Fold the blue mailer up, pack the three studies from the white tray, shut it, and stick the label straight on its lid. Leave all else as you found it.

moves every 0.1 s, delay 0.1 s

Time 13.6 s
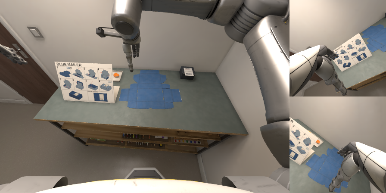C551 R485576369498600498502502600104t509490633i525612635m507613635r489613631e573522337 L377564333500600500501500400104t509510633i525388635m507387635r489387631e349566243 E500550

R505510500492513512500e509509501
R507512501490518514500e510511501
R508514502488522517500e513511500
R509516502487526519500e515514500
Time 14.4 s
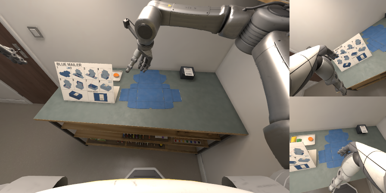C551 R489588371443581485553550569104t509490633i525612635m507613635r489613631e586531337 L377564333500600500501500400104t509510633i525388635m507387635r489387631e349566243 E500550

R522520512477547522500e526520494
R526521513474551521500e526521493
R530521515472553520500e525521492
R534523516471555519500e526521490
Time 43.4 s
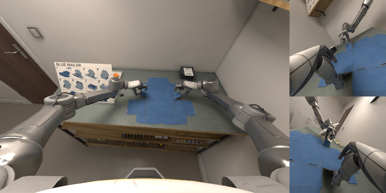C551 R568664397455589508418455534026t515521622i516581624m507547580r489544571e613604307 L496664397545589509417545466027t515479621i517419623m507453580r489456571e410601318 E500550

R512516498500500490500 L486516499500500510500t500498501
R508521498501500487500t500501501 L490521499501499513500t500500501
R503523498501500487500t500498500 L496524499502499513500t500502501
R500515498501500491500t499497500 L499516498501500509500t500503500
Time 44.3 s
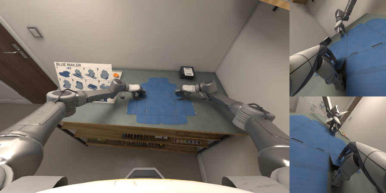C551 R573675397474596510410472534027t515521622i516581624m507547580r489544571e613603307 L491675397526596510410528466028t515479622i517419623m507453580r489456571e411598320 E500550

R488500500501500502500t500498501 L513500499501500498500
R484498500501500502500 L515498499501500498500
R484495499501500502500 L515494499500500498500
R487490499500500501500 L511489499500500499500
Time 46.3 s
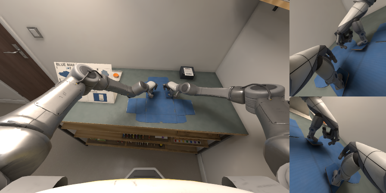C551 R546672404486597521447475581026t515522622i516581624m507547580r489544571e614583318 L519671404514597520445524420027t515479621i517419623m507453580r489456571e438577335 E500550

R496506499t500499500 L502506499t500501501
R497504499 L501505498
Lt500501501
R499497498t500498501 L500498499
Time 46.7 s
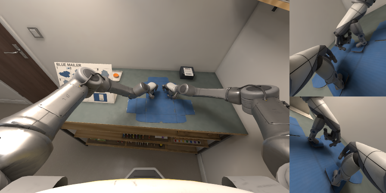C551 R545674405486597521447475581026t515522621i516581624m507547580r489544571e613585319 L520673405513597520445524420027t515478621i517419623m507453580r489456571e439580335 E500550

R501489498 L497490499t500502502
R506478499 L492479499e491480505
R510469498500500500500 L487470498t500502500e488471507
R518469497 L479470498
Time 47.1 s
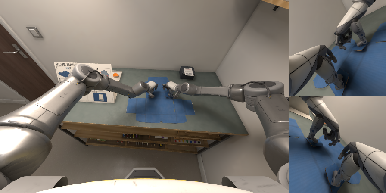C551 R546670404486597521447475581028t515520622i516581624m507547580r489544571e614579319 L519669404513597520445524420028t515480623i517419623m507453580r489456571e437575335 E500550

R524473497 L472474498t500500499
R529477497 L469477500
R526480498499499500500 L471481497
R502487496497494497500 L487488480500499500500e488483500
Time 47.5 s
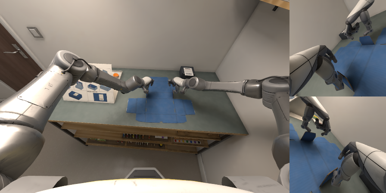C551 R557658404487597521447475581028t515520622i516581624m507547580r489544571e624572315 L508658404514597521445525420029t515480622i517419623m507453580r489456571e427563337 E500550

R474493494495488495500 L505494461500497500500e502482502
R460495494493484493500 L514498451499496500500e510485503
R460496493492484493500 L515499448499496500500e512490503
R460495493493484493500 L516499448500496500500e515493503
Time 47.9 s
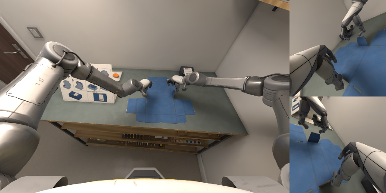C551 R551655402490599512434484573028t515520622i516581624m507547580r489544571e620570318 L508655391513597521448525418029t515480622i517419623m507453580r489456571e424556337 E500550

R461498492493485493500 L517499448500496501500e518497503
R467512493494487494500 L516501448499496501500e521502503
R476527495496491495500 L516505448499497500500e520510502
R487533497498495497500 L516511450500497500500e523518501
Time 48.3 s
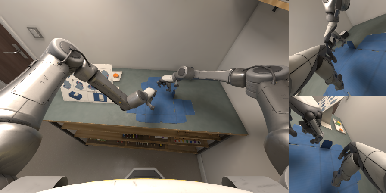C551 R536657399499600501418498557028t515520622i516581624m507547580r489544571e608570326 L515655369512597522453525415029t515480622i517419623m507453580r489456571e430555338 E500550

R495528499 L516518452500497501500e525528499
R499516498 L514525455500497501500e525534497
R500505498 L512528460500497500500
L510525467500497500500e509543491
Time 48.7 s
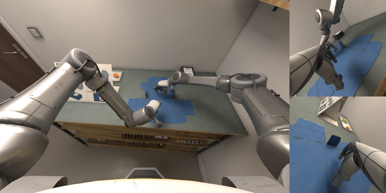C551 R532668398501600499416502554028t515520622i516581624m507547580r489544571e602579327 L522662349511597522457525413029t515480622i517419623m507453580r489456571e440565338 E500550

L507519475e503538490
L502510487
L500503495
L499500498500500500500
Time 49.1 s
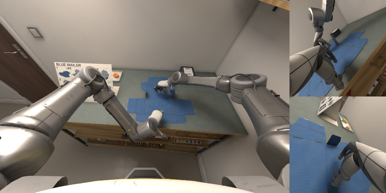C551 R532669398501600499416501554028t515520622i516581624m507547580r489544571e602579327 L525670339510597522460525412029t515480622i517419623m507453580r489456571e443579335 E500550

hold
hold
hold
R498498499
hold
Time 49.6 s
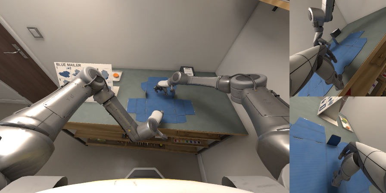C551 R532669398501600499416501554028t515520622i516581624m507547580r489544571e602579327 L525671339510597522460524412029t515480622i517419623m507453580r489456571e443579335 E500550

R498498498
hold
hold
hold
R499504501t499497502i500503502 L499502501
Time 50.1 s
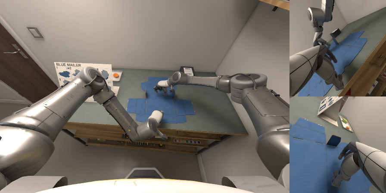C551 R532668398501600499416501554028t515520622i516581624m507547580r489544571e602579327 L525671339510597522460524412029t515480622i517419623m507453580r489456571e443579335 E500550

R498509503t499494506i500507505 L498505503
R498512503500501500500t498491508i500509508 L497506503
R498510503t498491506 L497506504
R499508501t499496503 L498505503
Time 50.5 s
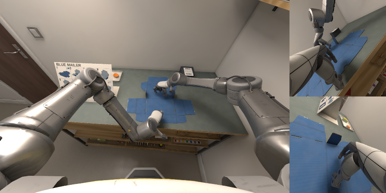C551 R532672399501600499416501554037t513514628i516588629m507547580r489544571e600582327 L525673340510597522460524412029t515480622i517419623m507453580r489456571e442580334 E500550

R499507500 L499504501
R499507499 L499503500
R500509499 L499503499
R500512499t500501500i499502500 L499503500
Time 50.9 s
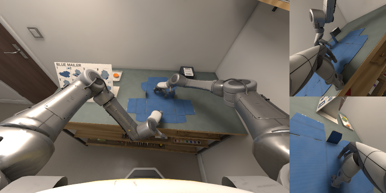C551 R532674401500600500416500555042t512510631i517590632m507547580r489544571e598585327 L524675342510597522460525412029t515480622i517419623m507453580r489456571e442582334 E500550

R500514498t500501500 L499503501
R501515498 L499503504
Ri499503501 L500502507e501496502
Rt500501500 L500501510
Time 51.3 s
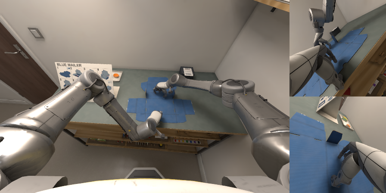C551 R532675402501600500416501555042t512510630i517590631m507547580r489544571e597586329 L524676343510597523460525412028t515480622i517419623m507453580r489456571e442583335 E500550

L500501511t500500501
L499498508502500500500
Ri499504501 L499494504504500500500
L499490502506500500500
